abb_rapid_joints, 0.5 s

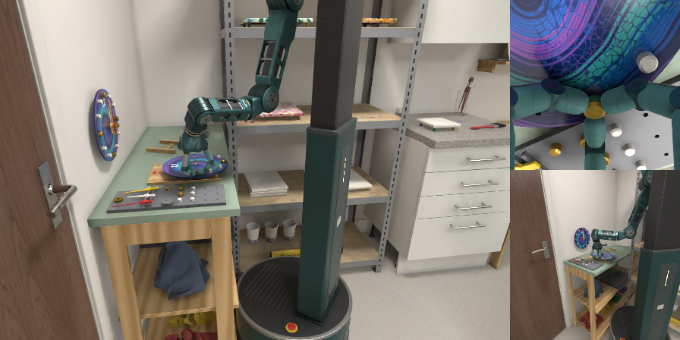R joints -74 11 85 -40 -98 -91, 247 325 897, 0 0 -100, -93 36 0, 13, tips 0 -15 135, 13 7 136, -13 7 135. Torso joints 826. Base. Camera -448 1109 1330, 47 -80 -38, -86 -50 0
MoveAbsJ [-73.9,11.3,85.4,-40.2,-98.3,-90.7], vmax, fine, tool0;
g_MoveTo 12.9;
Set_thumb [0.0,-15.1,135.3];
Set_index [12.7,7.3,135.6];
Set_middle [-12.7,7.3,135.4];
Set_torso [826.2];
Set_base [0.0,0.0,0.0];

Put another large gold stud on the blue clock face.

MoveAbsJ [-73.9,11.0,85.2,-40.2,-97.7,-90.0], vmax, fine, tool0;
g_MoveTo 0.0;
Set_thumb [0.0,-11.1,132.3];
Set_index [5.7,3.3,130.6];
Set_middle [-5.7,3.3,130.3];
Set_base [0.1,0.0,0.0];
